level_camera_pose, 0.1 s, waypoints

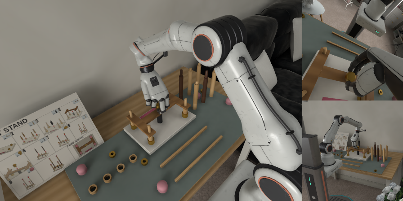R -20 619 691, -9 97 21, 43 23 -88, 31, tips 22 40 177, 34 93 178, 9 92 178, -14 61 80, -31 60 72. Base. Camera 781, -6 65 76, 100 9 0
R495655423491597521543523412031t500500500i500500500m500500500r500500500l500500500 B500500500

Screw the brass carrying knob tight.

R495654423495597522518523404017t500514496i499494498m500493497l501500500 B501500500
